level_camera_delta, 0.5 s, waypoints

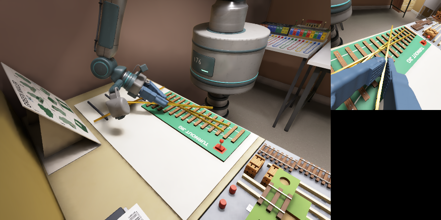R -13 385 559, 83 53 -15, -17 -1 -99, 3. Base. Camera 1126, -1 60 80, 100 2 0

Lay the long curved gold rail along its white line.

R565500461499542500497 B500500500
